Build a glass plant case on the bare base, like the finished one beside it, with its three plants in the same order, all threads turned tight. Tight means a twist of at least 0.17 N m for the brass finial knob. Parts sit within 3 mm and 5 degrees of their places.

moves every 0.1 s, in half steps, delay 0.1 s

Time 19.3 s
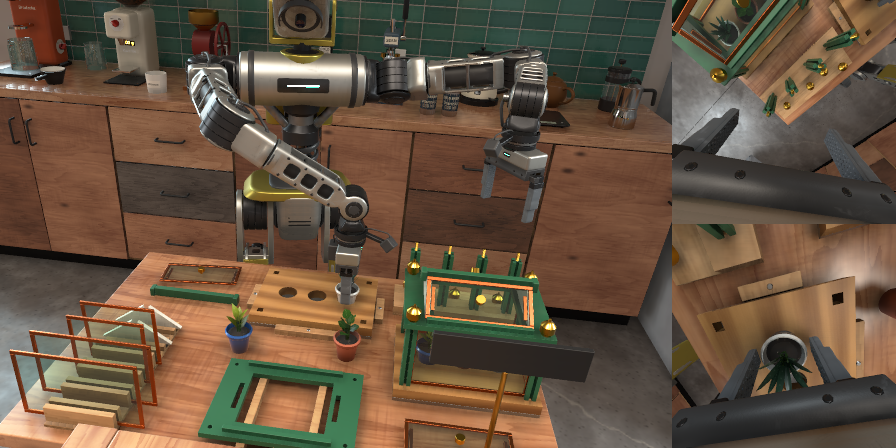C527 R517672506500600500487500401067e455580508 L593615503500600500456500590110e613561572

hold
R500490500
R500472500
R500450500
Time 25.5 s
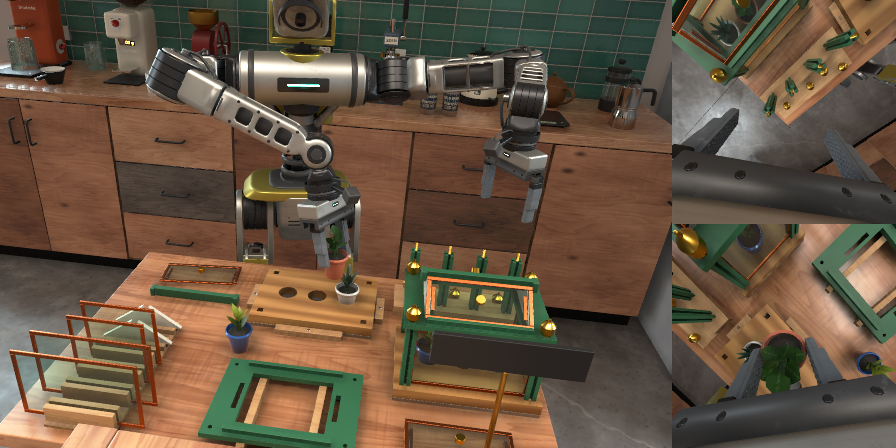C527 R508636491519597484439499421054e430553507 L593616503500600500456500590110e613560572

R473464572
R477506563
R484546546 L500500500
R491574524
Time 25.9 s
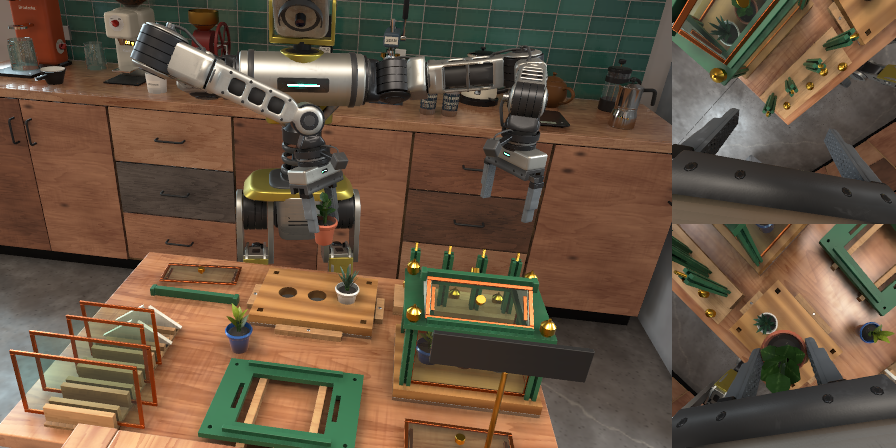C527 R502634506519597484438500421054e427549508 L593615503500600500456500590110e613560572

R497588509
R499590503e525550485
R498588501e523550488
R500582500e522552490
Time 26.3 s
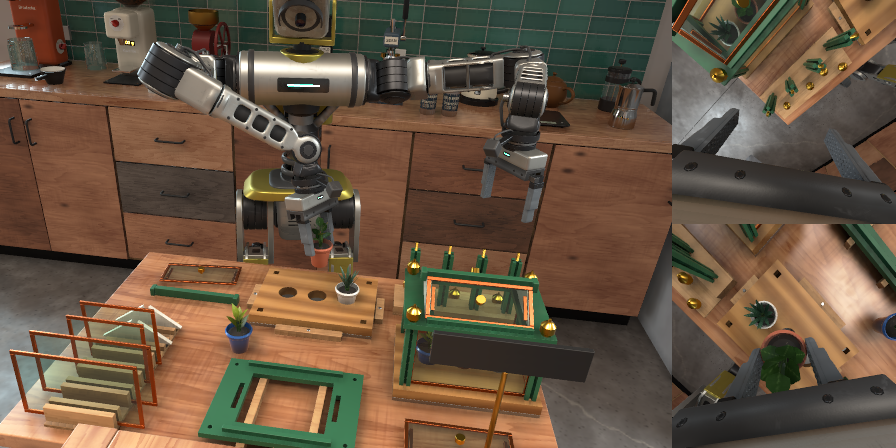C527 R502651507519597485439500421054e432560505 L593615503500600500456500590110e613560572

R500566500e515546493
R500544500e509530497
R500524500 Le499494503
R500510500
